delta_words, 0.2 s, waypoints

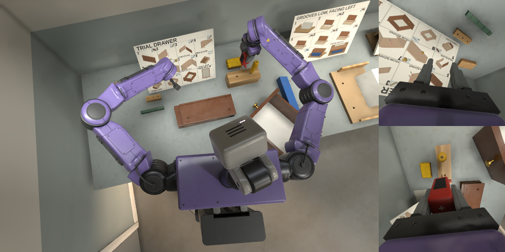R 267 902 579, 5 100 8, 32 6 -95, 46. L -152 969 502, -21 93 32, -83 0 -56, 44. Base. Camera 2008, -1 97 24, 100 1 0

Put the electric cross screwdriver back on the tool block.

R down 28 tipnear 4 cw 5 tipleft 3 close 10 L right 0 tipaway 0 B500500500
